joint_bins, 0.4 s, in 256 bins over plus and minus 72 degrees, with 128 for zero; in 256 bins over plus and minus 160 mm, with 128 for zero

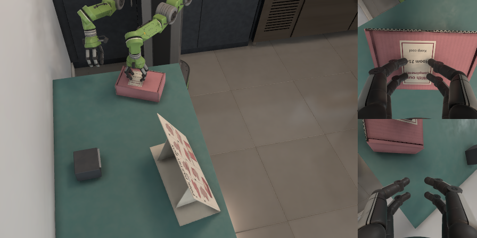R joints 10 -11 78 47 51 -109 30, 617 -224 150, 44 20 -88, 90 -7 43, 29, tips 18 -23 146, 18 23 147, -18 23 146, -18 -24 146. L joints -21 34 36 33 46 -129 -25, 617 -8 96, 1 0 -100, 4 100 0, 41, tips 18 29 147, 18 -29 146, -18 -28 146, -18 29 146. Torso joints 670. Base. Camera 1854 357 1428, -60 -6 -80, -15 99 4

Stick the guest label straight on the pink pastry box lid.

128 129 129 125 128 129 128 60 128 128 128 128 128 128 128 128 128 128 128 128 128 130 121 130 125 133 125 85 128 128 128 128 128 128 128 128 128 128 128 128 126 128 128 128
